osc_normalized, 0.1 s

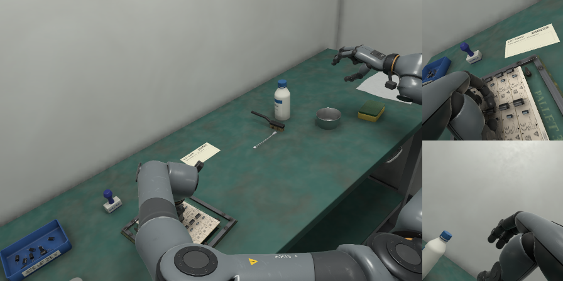R 558 -392 1105, 76 6 -65, 65 6 76, 50, tips 17 13 123, 27 80 125, 6 80 124, -13 40 66. L 602 325 921, -4 -8 -100, -87 -48 8, 6, tips 16 -30 108, 25 -60 108, 6 -45 64, -14 -43 57. Camera 16 528 1607, 68 -44 -59, -62 -77 -14

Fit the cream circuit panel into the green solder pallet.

[0.000, 0.000, 0.000, 0.000, 0.000, 0.000, -0.05, 0.000, 0.000, 0.000, 0.000, 0.000, 0.000, 0.000, 0.000, 0.000, 0.000, 0.000, 0.000, -0.004, 0.001, -0.020, -0.001, -0.007, -0.007, 1.00, 0.000, 0.000, 0.000, 0.000, 0.000, 0.000, 0.000, 0.000, 0.000, 0.000, 0.000, 0.000]
